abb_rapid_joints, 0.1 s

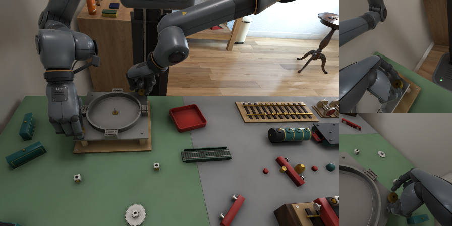R joints 1 37 -16 118 21 -71 28, 534 -270 80, 0 1 -100, 100 5 0, 18, tips 17 22 123, 26 70 125, 6 44 75, -13 41 66. L joints 82 39 -95 114 103 -37 -40, 375 -86 80, 1 1 -100, 46 89 1, 8, tips 15 -28 123, 25 -62 125, 6 -44 64, -13 -42 57. Torso joints 687. Base. Camera 903 -112 510, -68 18 -71, 17 98 9
T_ROB_R: MoveAbsJ [1.0,37.1,-15.8,118.2,20.6,-71.0,27.9], vmax, fine, tool0;
T_ROB_R: g_MoveTo 18.3;
T_ROB_R: Set_thumb [17.0,22.1,123.4];
T_ROB_R: Set_index [25.6,70.3,124.9];
T_ROB_R: Set_middle [5.6,43.6,74.6];
T_ROB_R: Set_ring [-13.1,40.6,66.3];
T_ROB_L: MoveAbsJ [81.9,39.1,-95.4,113.7,103.0,-36.7,-40.3], vmax, fine, tool0;
T_ROB_L: g_MoveTo 8.3;
T_ROB_L: Set_thumb [14.8,-28.4,122.8];
T_ROB_L: Set_index [24.9,-62.0,124.6];
T_ROB_L: Set_middle [5.6,-44.3,63.9];
T_ROB_L: Set_ring [-13.5,-41.8,57.0];
Set_torso [687.2];
Set_base [0.0,0.0,0.0];

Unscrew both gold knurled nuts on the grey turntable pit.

T_ROB_R: MoveAbsJ [2.0,31.8,-18.0,117.5,7.8,-78.0,41.2], vmax, fine, tool0;
T_ROB_R: Set_thumb [17.1,21.6,123.4];
T_ROB_R: Set_index [25.2,69.8,124.8];
T_ROB_R: Set_middle [5.6,43.6,74.7];
T_ROB_R: Set_ring [-13.2,40.6,66.4];
T_ROB_L: MoveAbsJ [85.8,42.1,-103.9,120.5,81.4,-25.2,-9.1], vmax, fine, tool0;
T_ROB_L: g_MoveTo 0.0;
T_ROB_L: Set_thumb [19.3,-40.9,119.6];
T_ROB_L: Set_index [23.8,-46.9,118.8];
T_ROB_L: Set_middle [5.6,-44.2,63.8];
T_ROB_L: Set_ring [-13.4,-42.2,56.8];
Set_torso [684.7];
